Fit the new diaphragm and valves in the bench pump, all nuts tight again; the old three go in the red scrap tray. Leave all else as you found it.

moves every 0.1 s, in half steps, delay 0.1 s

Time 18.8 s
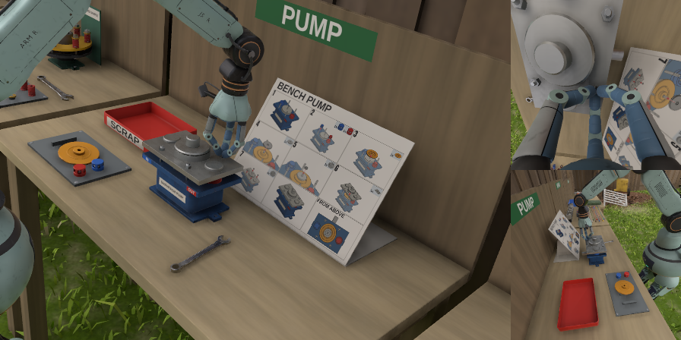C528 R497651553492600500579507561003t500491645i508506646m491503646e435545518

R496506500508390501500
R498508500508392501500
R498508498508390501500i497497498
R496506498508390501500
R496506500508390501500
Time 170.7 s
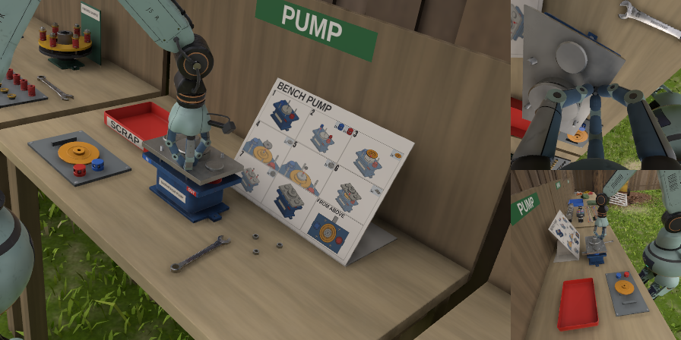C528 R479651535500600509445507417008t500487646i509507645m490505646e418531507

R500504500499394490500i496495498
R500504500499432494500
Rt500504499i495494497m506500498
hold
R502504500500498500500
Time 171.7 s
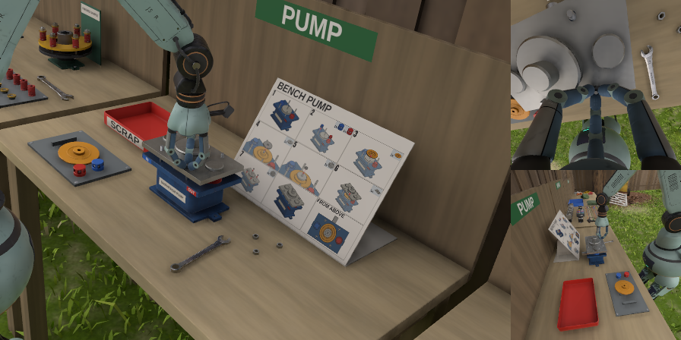C528 R478651535500600509506509401007t500489646i510507646m491505646e417531507

R502504500499398490500i495494497
R500506502499388490500
R500506502499386490500
R500504502499388490500
R500506502499388490500m505499498
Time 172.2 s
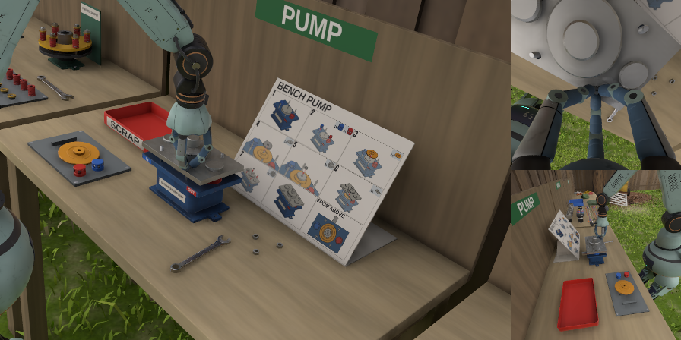C528 R479651535501600509590503456006t500490646i509506645m491505646e417530506

R500506502497386490500t501502499i496496497
R500506502497386490500
R500506502499388492500i497497498
R500506502499386492500
R498506502499386490500
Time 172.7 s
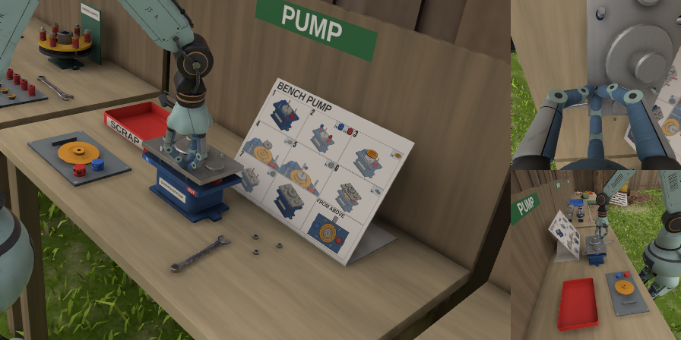C528 R479651535500600509588496547006t500489646i509506645m490506647e417531506

R498506502499386490500t500501500
R498506502499386490500i498497499
R498506502497386490500
R498506502497386490500
R498506502499386490500
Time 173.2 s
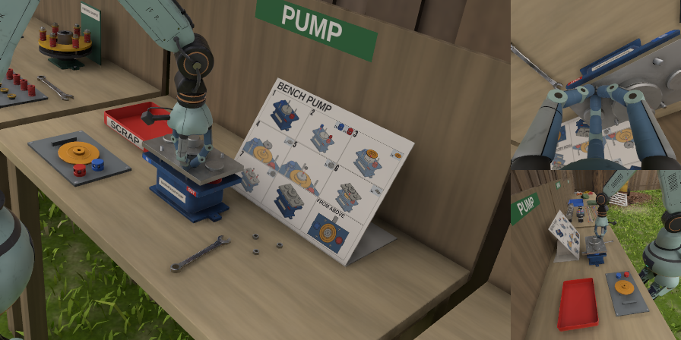C528 R479651535501600509503491600006t500489646i508506644m490506647e417531507

R498506500499388490500
R498506500499388490500
R498508500499386490500
R498508500497386490500
R498508500497386490500t501503498m503498498
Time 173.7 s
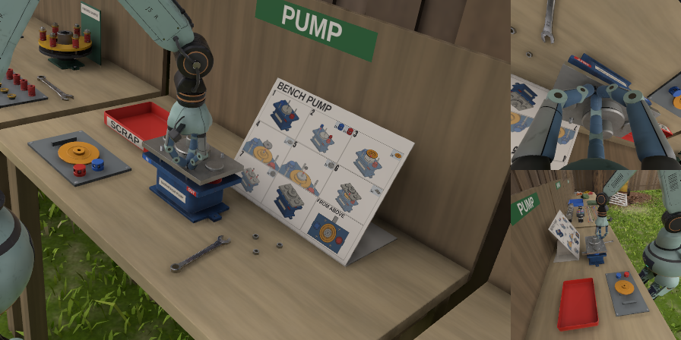C528 R479651535501600509410497544005t500488646i508506644m492506646e417530506

R500508500499392492500
R500508500500432496500
R500508500500476498500i500497500m501499500
hold
hold
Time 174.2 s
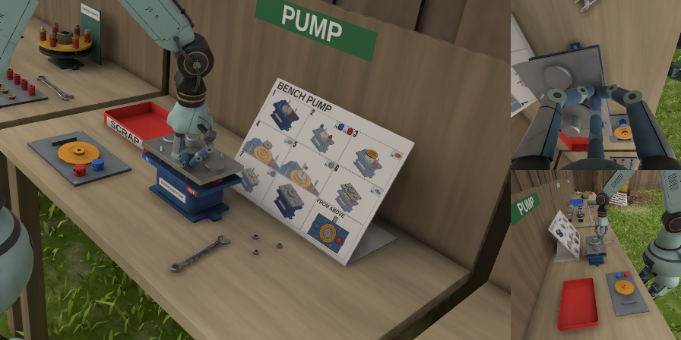C528 R479651535500600509400501494004t500489645i507506644m492504645e417530506

R500500500500506500500t500503499i500498500m503499499
R500496498500518502500t500501500i501499501m501500500
R500494498501554506500t500498501i504501502m497502501
R500494498501592508500t500495501i505503502m494503501
R500496500501608510500t500495501m494503501
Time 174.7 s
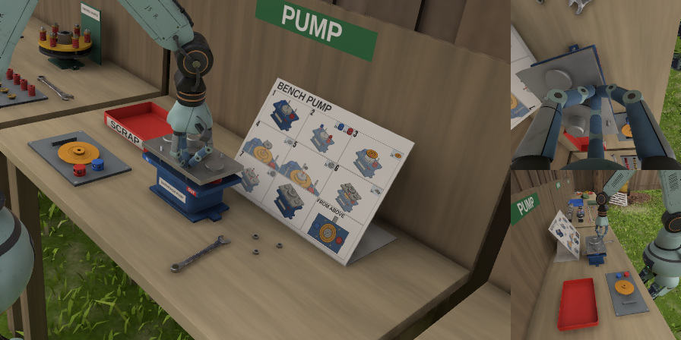C528 R479650535500600509403498523005t500489646i509505645m492505645e416530506

R500496500501612512500i503502501
R500498500501612512500
R500498500501612510500
R500500500499612510500
R500500500501612510500
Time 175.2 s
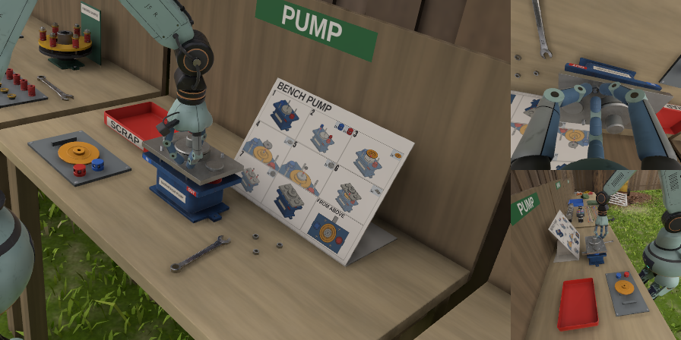C528 R478649535500600509482491598015t500485646i513508647m486507646e416530506

R502500500501610510500
R502500500501612510500
R500500500501610510500
R498500500501612510500
R500500500501610510500
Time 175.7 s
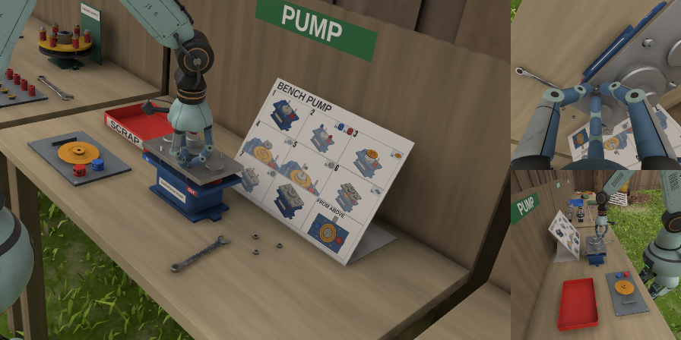C528 R479649535500600509576494565015t500485646i513508647m486507646e416530506

R500500500501612510500
R500500500501610510500
R500500500501612510500
R500500500501612510500
R500502500501612510500
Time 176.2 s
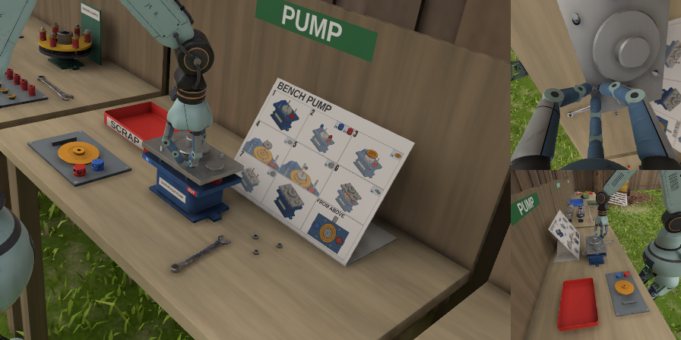C528 R479649535500600509594503467015t500485646i513508647m486507646e416530506

R500502500501612510500
R500500500501612510500
R500502500501612510500
R500504500501610508500
R500504500501610508500
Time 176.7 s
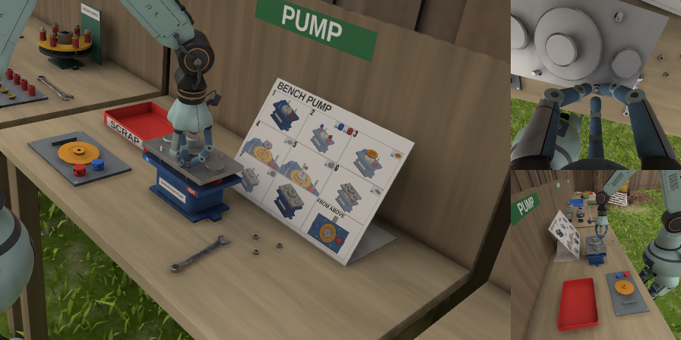C528 R479650535500600509518508402015t500485646i513508647m486507646e416530506

R500504500501606510500
R500508500501582508500
R500512502500552504500
R500508502500524502500
hold
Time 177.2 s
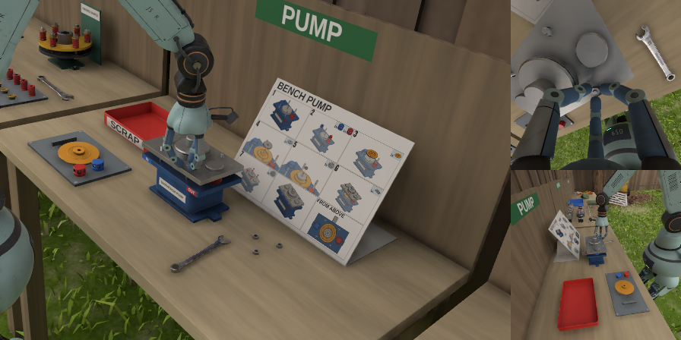C528 R479651535500600509456508411014t500485646i512507646m486507646e417531507

hold
R498504500500492500500t500505500i497498501m504498500
R498504500500484498500
R500504500500472498500
R498504502500460498500t500499499i502501500m504498500
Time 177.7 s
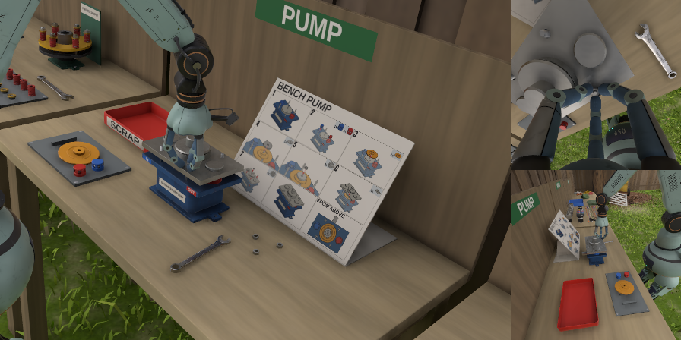C528 R479651535501600509465508407009t500487647i510507647m489506647e417531507

R498504502499432494500t500504498i498498498m503499498
R498504500499402492500t500506497i495495497m505498497
R500504500499388490500
R500504500499386490500
R500504500499386490500i496494497
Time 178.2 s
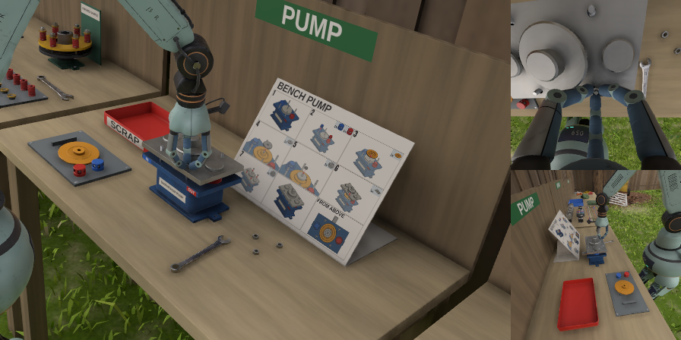C528 R479651535501600508537508408008t500488646i510508646m490505646e417531507

R500504500499384490500i496493497
R500502500499384490500m505499498
R500502502499386490500
R500504502499386490500
R498504502499388490500
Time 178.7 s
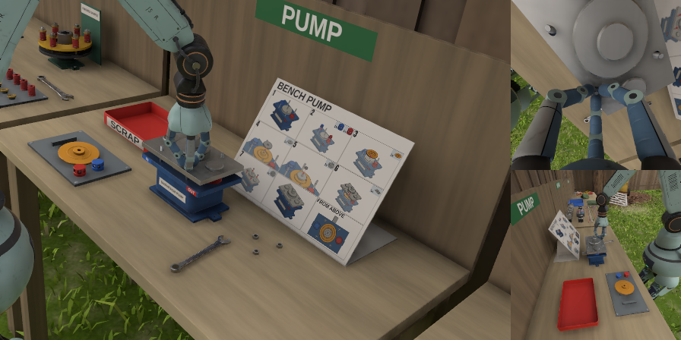C528 R479651535501600509600500497008t500488646i511507646m490506646e417531506

R498504502499386490500
R498504502497386490500
R498504500497386490500
R498506502497386490500
R498504500499386490500
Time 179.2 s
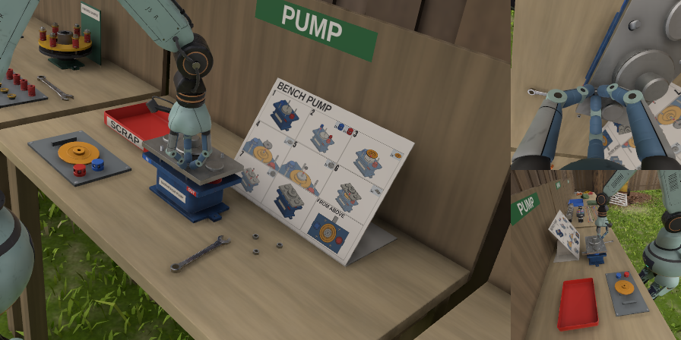C528 R479651535501600509562492578007t500489646i509506645m489506646e417530506

R498504500499386492500
R498504500497386490500
R498506500497386490500
R498506500499386490500
R498504500499388490500
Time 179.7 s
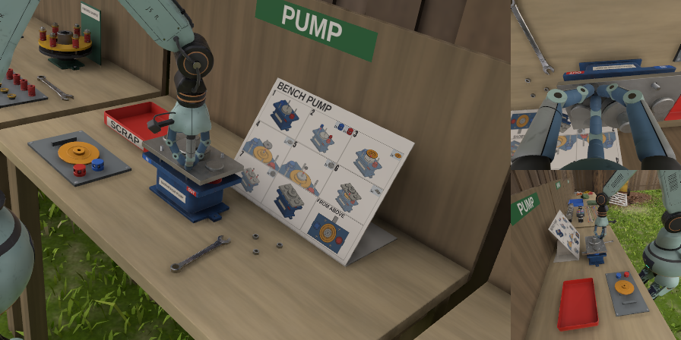C528 R479651535500600509453492588007t500488646i509506645m489506646e417531506

R498504500499386490500
R498506500497384490500
R498506500497386490500
R498506500499394490500
R498506500499432494500
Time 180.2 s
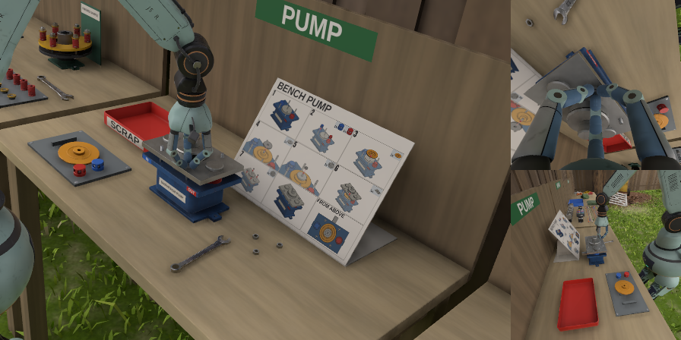C528 R479651535501600509400500505006t500488646i509505645m491505645e417530506

R500506500500474498500
hold
hold
R498500500500506502500t500503499i498498499m504499498
R498494498500518502500t500501500i499499500m501500500
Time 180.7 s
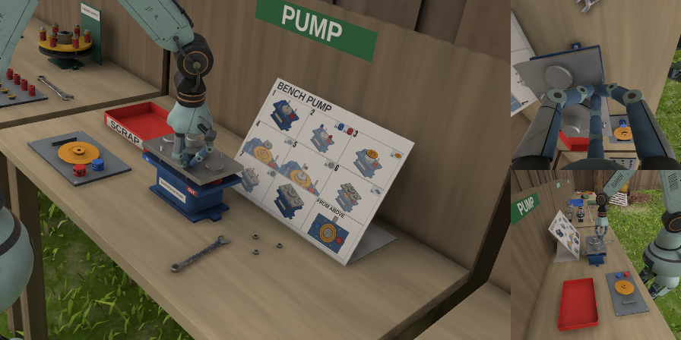C528 R479651535500600509400501496006t500488646i509505645m491505645e417530506

R500494498501554506500t500499500i501501500m498501500
R500496500501590508500t500497500i502502500m496501501
R500496500501608510500
R500496500501610510500t500498500i502502501m497501501
R500498500501612510500i502502501m498502501
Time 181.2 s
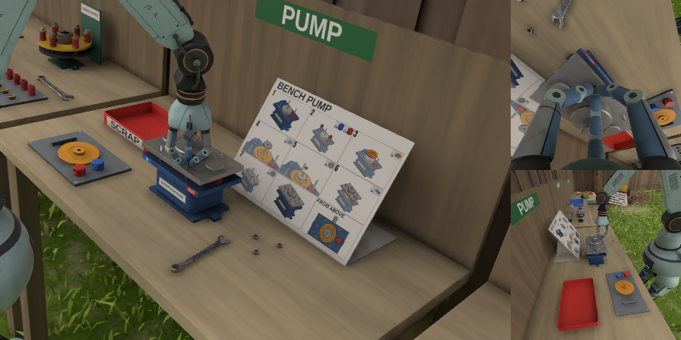C528 R479649535500600509420495560009t500486646i510506645m489506645e416530506

R500498500501612510500i502501501m498502501
R500500500501610510500i502501501
R500500500501612510500
R500500500501610510500t500499500
R500500500501610510500
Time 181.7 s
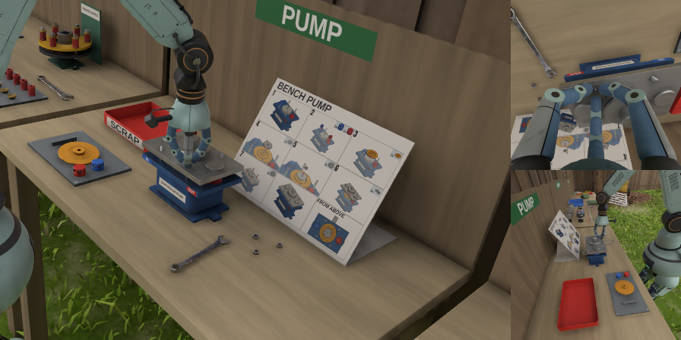C528 R479649535501600509513491599013t500485646i513507646m487507646e416530506

R500500500501610510500
R500500500501612510500
R500500500501612510500
R500500500503612510500
R502500500503612510500
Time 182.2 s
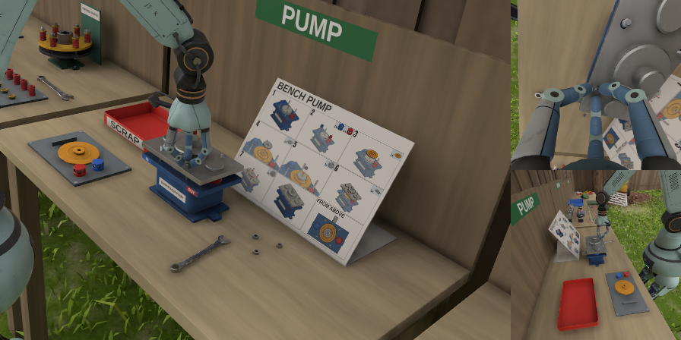C528 R479649535500600509596497529014t500485646i513507646m487507646e416530506

R500500500501614510500
R500500500501612510500
R500500500501610510500
R500500500501612510500
R500502500501614510500
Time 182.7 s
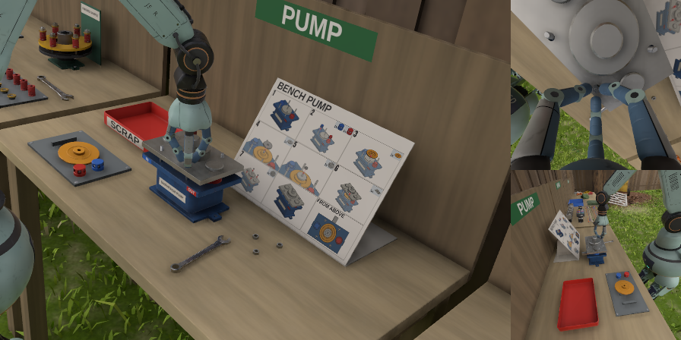C528 R479649535500600509573506432014t500485646i513507646m487507646e416530506

R500502500501612510500
R500504500501610510500
R500504500501610510500
R500506500501608510500
R500508500501582506500
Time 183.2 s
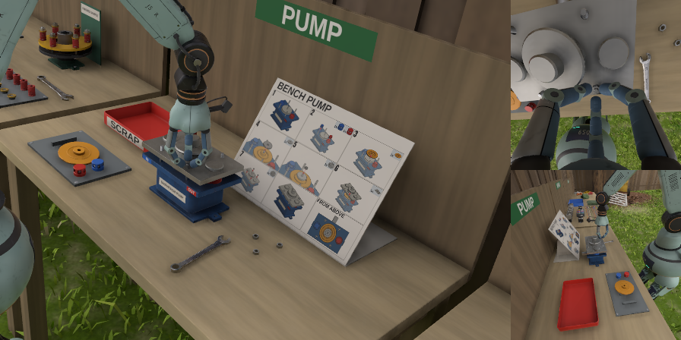C528 R479650535500600509478509403014t500485646i513507646m487507646e417530506

R500512502500550504500
R500508502500524502500
hold
Ri501501501
R498502500500500500500
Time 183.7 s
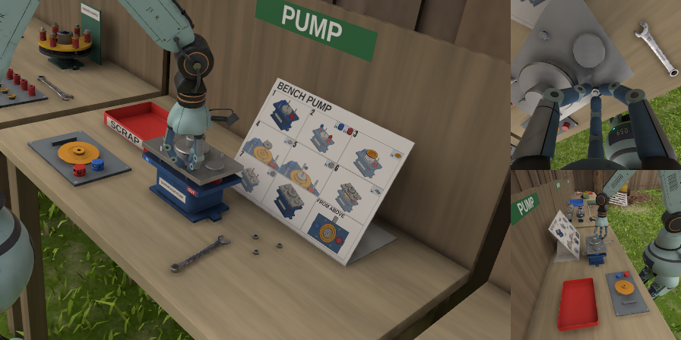C528 R479651535500600509455508411014t500485646i512507646m487508646e417531507

Ri502501501m499500500
hold
R500502500500498500500t500504500i497499501m503498500
R500502500500490500500
R500504500500482500500t500504500
R498504500500474498500t500499500i501500500
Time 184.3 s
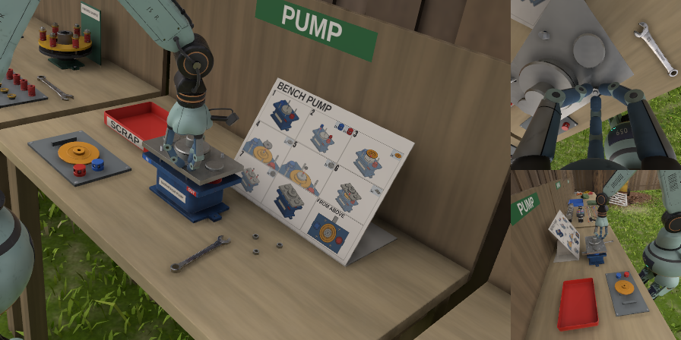C528 R479651535500600509460508409010t500486647i511507647m489506647e417531507

R498504500500460496500t500504498i497497498m504498498
R498504500499430494500t500505497i495496497m506497497
R500504500499402492500m505498497
R500502500499388492500
R500502500499388490500i496495497m504499498
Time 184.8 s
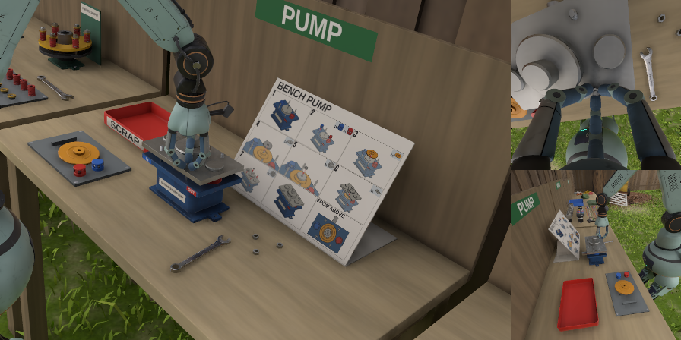C528 R479651535500600508528508404009t500487646i511507646m490505646e417531507

R500502500499386490500
R498502500499384490500
R498502502499386490500
R500502502499388490500
R500502500499388490500
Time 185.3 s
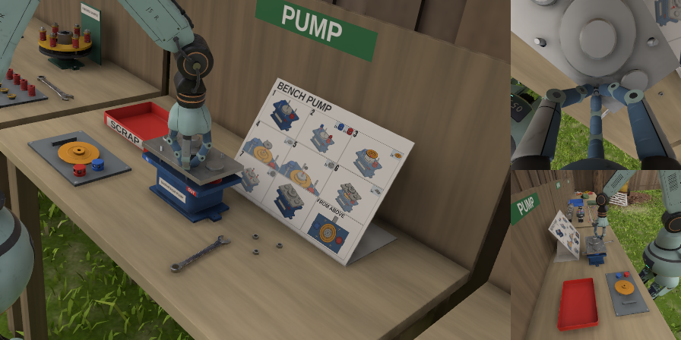C528 R479651535501600509597501477009t500487646i511507646m490506646e417531507

R498502500499388492500
R498502500499388492500
R498502500499386490500
R498502500499386490500i497493498m505498498
R498504502497386490500
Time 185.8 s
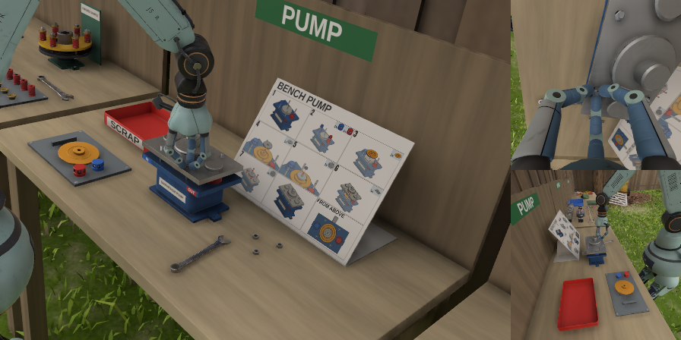C528 R479651535500600509569493572009t500488646i510507646m489507646e417531506

R498502500497386490500
R498502500499388490500
R498502500499388490500
R498502500499386490500
R498502500499386490500
